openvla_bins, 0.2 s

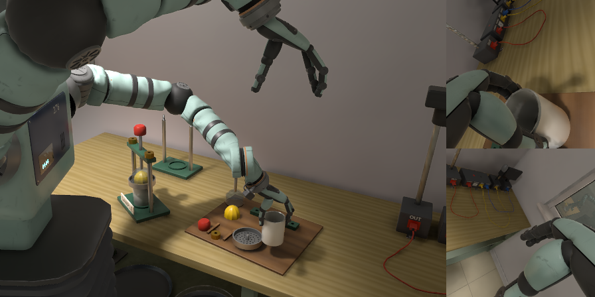R 103 -99 670, -4 92 39, 100 3 3, 81, tips 13 -10 103, 18 89 104, 3 90 105. L 140 198 1122, -3 92 38, -98 4 -19, 55, tips 13 -4 105, 20 -71 105, 5 -72 105. Base. Camera 723, 4 -92 -39

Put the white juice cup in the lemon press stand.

128 128 128 128 128 128 255 128 128 128 128 128 128 128 128 128 116 94 137 128 115 122 127 128 128 128 128 128 128 128 128 128 128 128 128
